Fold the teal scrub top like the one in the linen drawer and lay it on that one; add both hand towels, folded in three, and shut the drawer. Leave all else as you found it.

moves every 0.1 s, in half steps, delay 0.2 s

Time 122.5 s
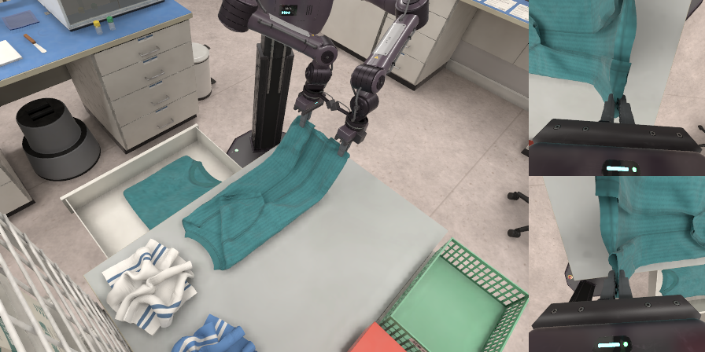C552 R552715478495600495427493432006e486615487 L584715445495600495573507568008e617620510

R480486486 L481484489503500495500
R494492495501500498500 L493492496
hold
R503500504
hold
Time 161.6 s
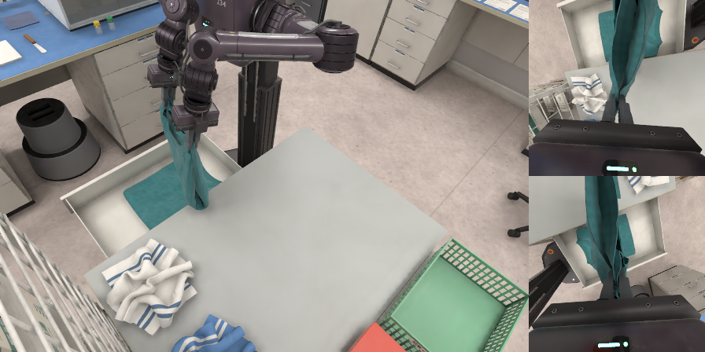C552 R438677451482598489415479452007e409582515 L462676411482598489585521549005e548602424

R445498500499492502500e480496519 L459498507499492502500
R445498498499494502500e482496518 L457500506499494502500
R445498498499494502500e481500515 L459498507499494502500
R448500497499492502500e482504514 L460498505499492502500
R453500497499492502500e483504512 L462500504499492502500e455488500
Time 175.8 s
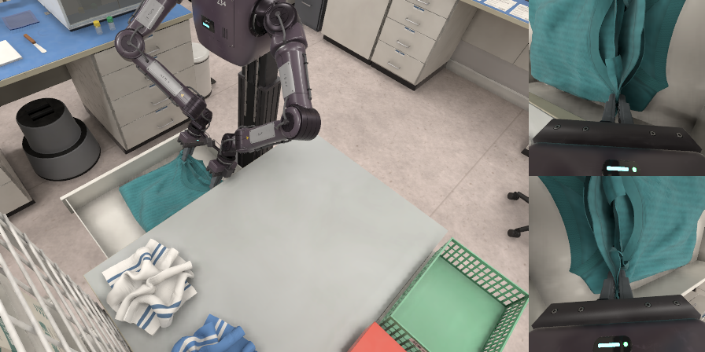C552 R439776481466589469434453441007e402667514 L471775446466589469565547560005e540662426

R506502510505500494500 L513500511505500494500
R506500510 L511500510504500495500
R505498504502500496500 L506500510504500497500
R503500504 L504500506501500498500
hold
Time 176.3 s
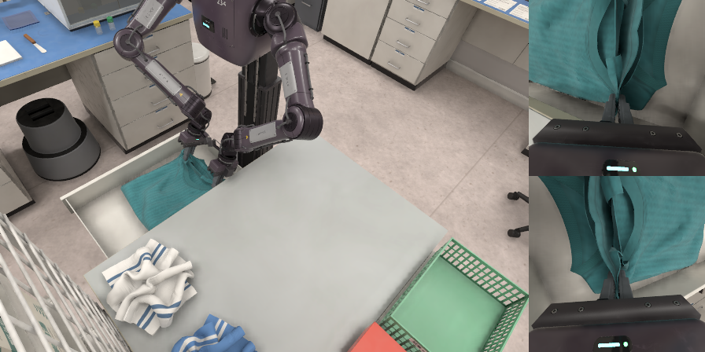C552 R441776483469591472432459439007e401666515 L474776448469591472567541561005e542662426

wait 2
R501498503
R501498503500500500511 L501498503500500500513
R504496506504500495500 L504496506504500495500
R508494511510500489527 L508494511510500489529
R512492512512500486500 L511492514512500486500
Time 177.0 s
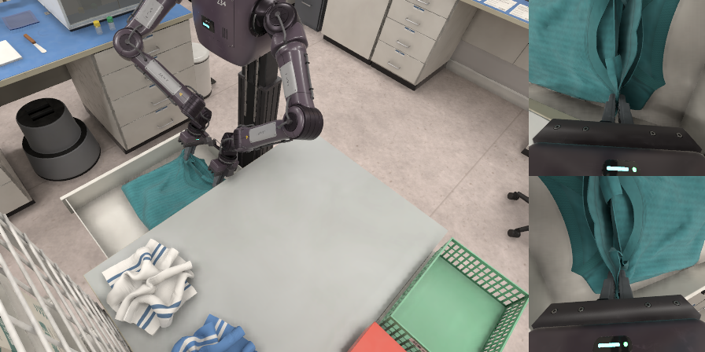C552 R441776483471592474432461438007e400666515 L474776449471592474568539562005e542662426

R514494513512500486500 L514492513512500486500
R518494518512500486500 L517494515512500486500
R521496521512500488500 L522496519511500487500
R524496523510500489500e498498499 L526496524510500489500
R529494523506500492500 L528494525509500491500
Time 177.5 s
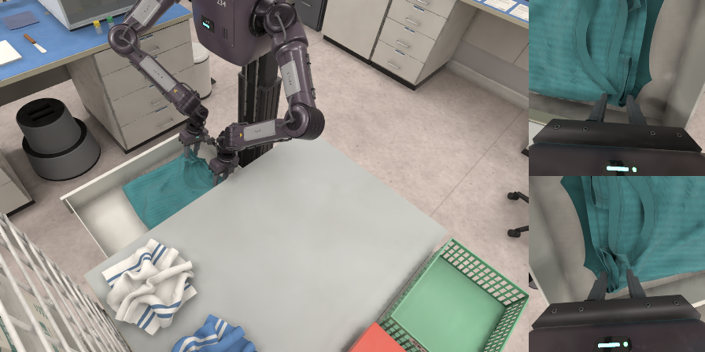C552 R446774487483597485428478435034e397664517 L478774453483597485572523565034e543662426

R530490526505498494500 L528490525505500494500
R528482525505500494503 L528482525505500494503
R521460521504500495500 L523460520
R513438515501500498506 L514436513501500498506
R505418507500500500500e485466490 L505416507e514464489
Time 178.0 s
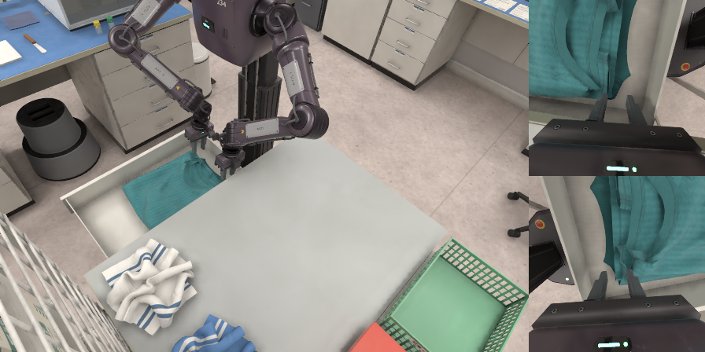C552 R453769493490599491427486433034e396664517 L486769459489599491573514566034e547660426

R499404502500500500510e486452484 L499406502500500500505
R495402497e489430472 L493404496
R493412496e497408461 L493412496
R496446498e501432471 L496446498
R499482502 L500482500
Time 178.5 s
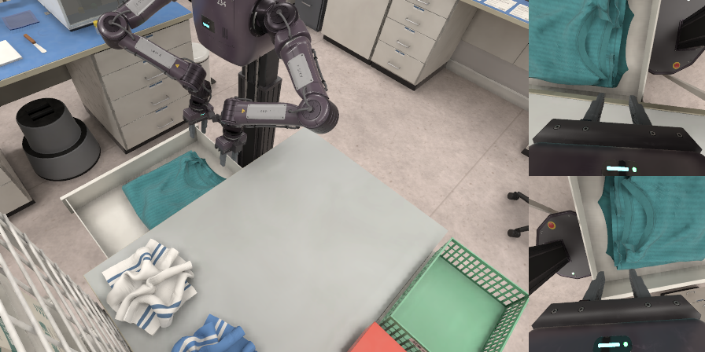C552 R453745493490599490427486433044e393648511 L486745459489599491573514566044e550650423

R498498504
L498498504
hold
hold
B505502505
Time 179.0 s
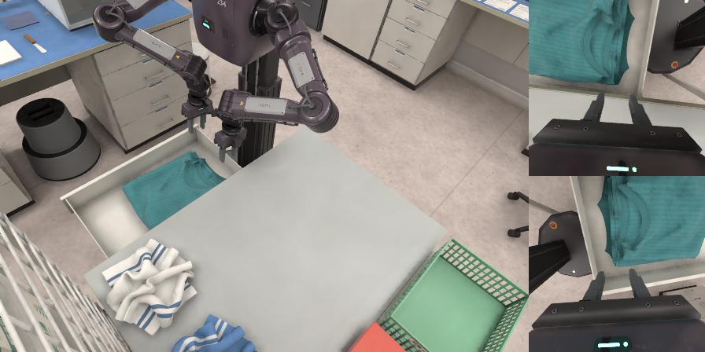C552 R452743493490599490427486433044e393645510 L485743459489599491573514566044e550649423

B514506515
B525511527
B534515536
B540519543
B544521548
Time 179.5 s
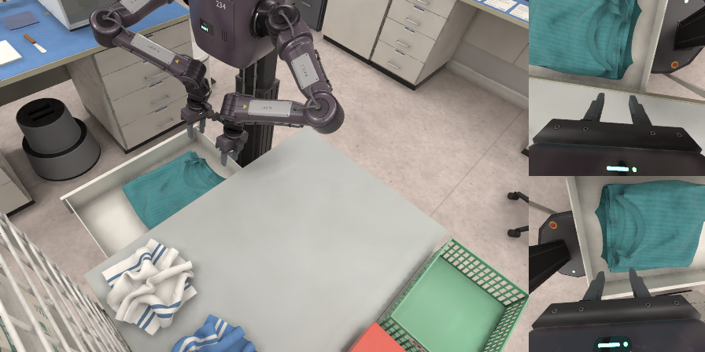C552 R453742480491599489432486428044e392645493 L488742449490599490568514572044e555649417

B545522550
B544521548
L502498505 B540519543
B534515537
B525511528
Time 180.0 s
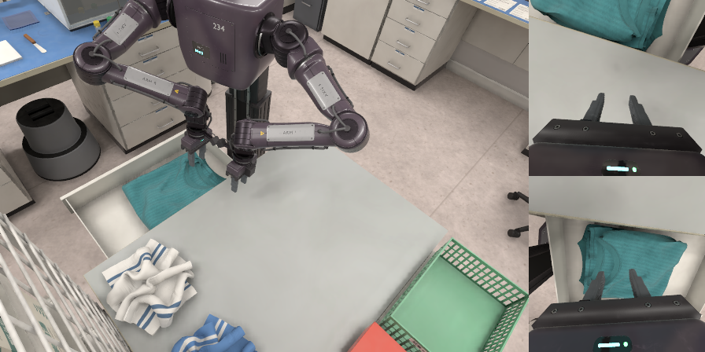C552 R459743447493599488446486417044e398645449 L500743422492599489554514583044e572649404

L496496507498500499500 B515507517
L498496508
hold
hold
hold
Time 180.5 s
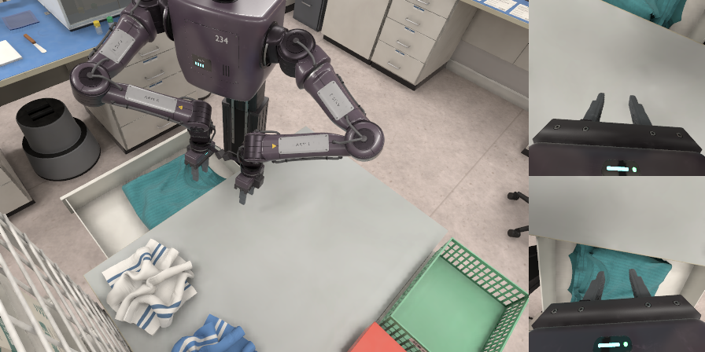C552 R463743437493599488451486414044e401645435 L505743415493599488549514586044e576649401

hold
hold
hold
hold
hold
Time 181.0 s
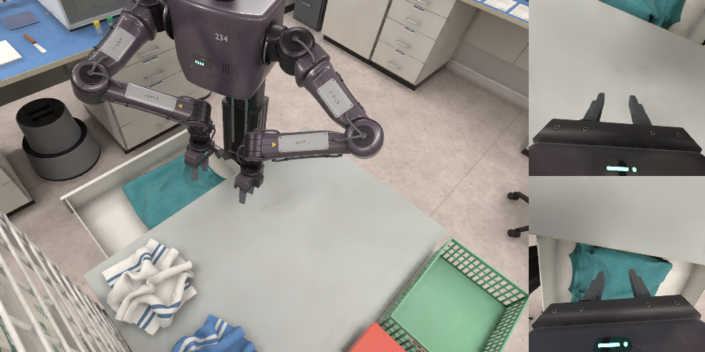C552 R463743437493599488451486414044e401645436 L505743414493599488549514586044e577649401

hold
R482496496499494502500 L485490490500492500500
R462492486500488504500 L469482478500484500500
R443488479502484505500 L453474468501476503500
R431486477501480507503 L444470464501470503500
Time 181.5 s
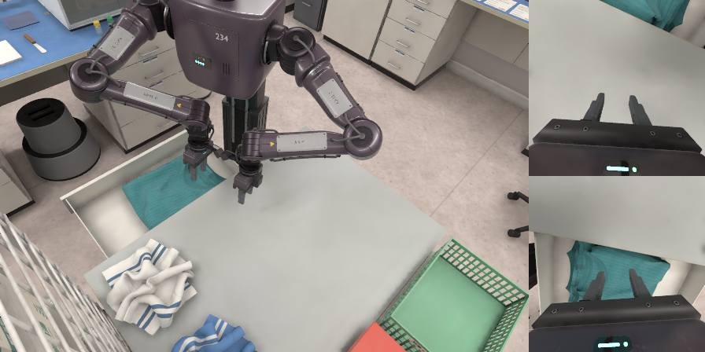C552 R459742436492599487455485412044e397643436 L502741412493599487544514589044e573650398

R427484476500476509500 L440470464501466503500e431486464
R430484475500476509500 L442474465499466502503e425468459
R433486474501478507500 L443478466500466500500e425460461
R434486475501478507500 L442480467501468503500e430458470
R435486473500476509500 L442482467501468503500e431460477
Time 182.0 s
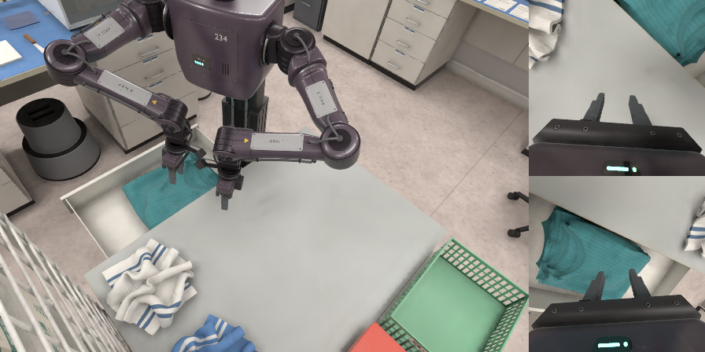C552 R440738428488598486476484404047e384633443 L486734402495599487514514598044e555644389

R439486475500476509500 L444484468501466503504e433462483
R442486474500476509500 L445486471501466503500e433460487
R443488472500476509500 L445488471501468503500e439472492
R445488471500478509503 L447492472501468503500e445492498
R447488472500478509500 L448494475501468503500e445490500
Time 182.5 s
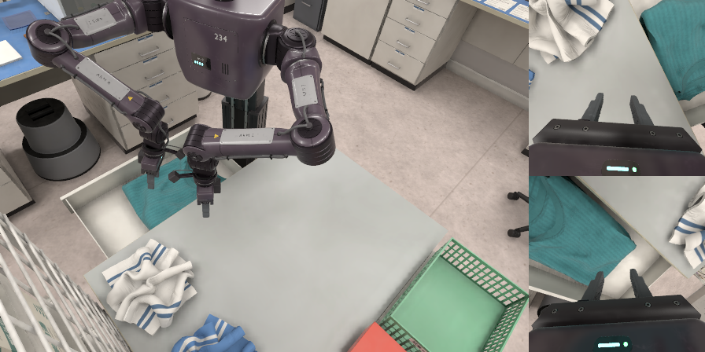C552 R423735420483597483500483401047e376625450 L470730392498599486483513598048e537634384

R450488471501476507500 L448494475499466502500
R452488470501476507500 L449496477499466502500e442492505
R453490468500478509500e483500521 L451498478501468503500e448488506
R457490470500478509500e484506519 L451500478500468504500e452498508
R459490471500476509500 L450506480500468504500e450512511
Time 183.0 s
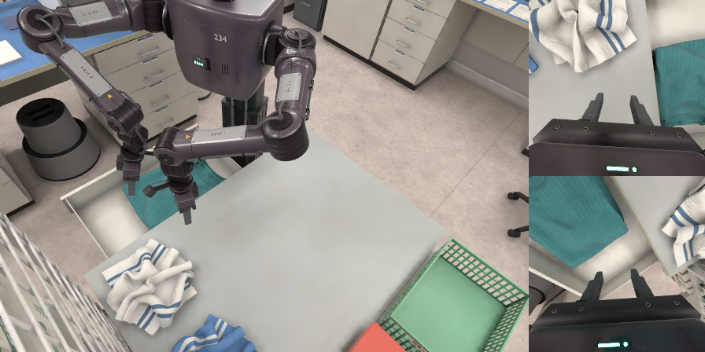C552 R408732411480596480522485404050e371622456 L455729385500599487453512587048e522631385

R459490469500476509500e491498513 L451510483501468503500
R461490470500478509500e487512518 L452514485501466503500
R463490471500478509500e489510513 L452518485501466503500
R465492472500476509500e496494507 L452522488501468503500
R467494473500476509500e498494504 L453526491498468504500
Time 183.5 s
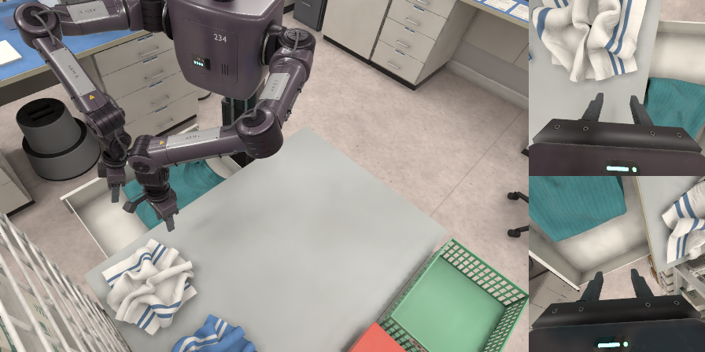C552 R397730402477594476544488411050e368622461 L441733379502599488427509568048e508636389

R467490473500476509500e494506508 L453528491498468504500
R468490473499478506500e491508513 L453528491500470504500
R477494482499482506500e496508505 L465524494501476503500
R486494487500488504500e501500498 L477514498499482502500
R496496494e502502496 L493508501
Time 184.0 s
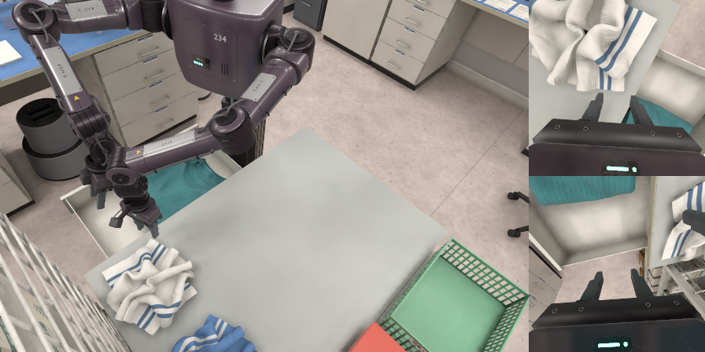C552 R387728395476593471563492422050e366622464 L428740376503599489411507544048e493643398

R501498498499498502500
L504498500500500500500
hold
hold
hold
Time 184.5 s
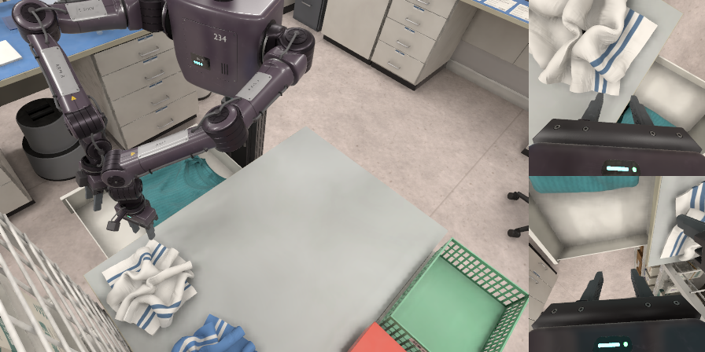C552 R387728394476592470565493424050e366622464 L426742376503599489409507541048e491644400

hold
R506496501 L506498501
L509496500
hold
hold
